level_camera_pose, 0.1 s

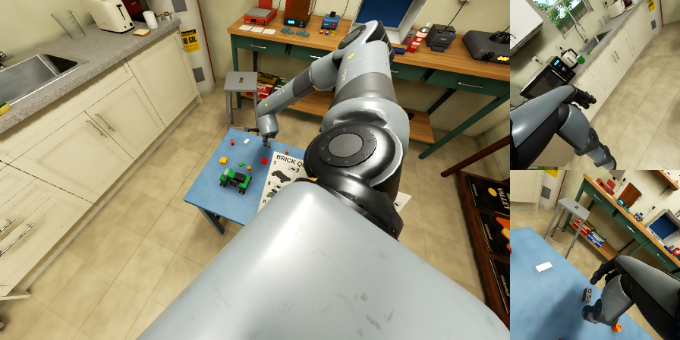R 61 649 590, 0 100 1, 26 -1 97, 26, tips 17 17 123, 26 75 125, 6 43 75, -13 40 67. L -602 306 -146, -1 100 1, 72 1 -69, 96, tips 17 13 122, 29 -106 123, 6 -107 125, -18 -107 121. Base. Head -46 58. Camera 720, 0 85 53, 100 0 0
R515662397500600501526499597026t500500500i500500500m500500500r500500500 L349577213499600501572501431096t500500500i500500500m500500500r500500500 B500500500 E500500

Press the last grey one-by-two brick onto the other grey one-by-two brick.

R520665402500600501523499597027t500499500m500500499
